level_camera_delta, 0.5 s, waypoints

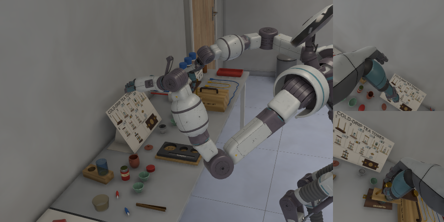R 64 913 1997, 0 100 -1, -82 1 58, 18, tips 22 38 153, 34 74 154, 9 78 155. L -169 670 1535, -20 49 85, 97 1 23, 119, tips 21 14 152, 30 -130 154, 6 -130 154. Base. Camera 1189, -4 47 88, 100 8 0

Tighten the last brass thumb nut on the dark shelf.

R497500503501618499485t501513496i499495498m500492497 L499500500t500500500i500500500m500500500 B500500500
